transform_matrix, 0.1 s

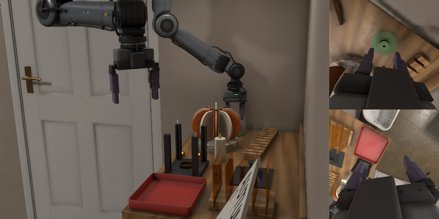R 160 -350 1120, 0 0 -100, -78 -62 0, 94. L 306 412 878, 0 0 -100, 94 33 0, 50. Base. Camera 542 -1247 1310, -31 92 -23, 95 31 -3
right matrix: 0.622 -0.783 0.001 0.160 -0.783 -0.622 -0.003 -0.350 0.003 0.001 -1.000 1.120; gripper: 0.094
left matrix: -0.329 0.944 0.003 0.306 0.944 0.329 0.002 0.412 0.001 0.004 -1.000 0.878; gripper: 0.050
base: 0.000 0.000 0.000

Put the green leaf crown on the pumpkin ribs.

left matrix: -0.329 0.944 0.003 0.306 0.944 0.329 0.002 0.412 0.001 0.004 -1.000 0.868
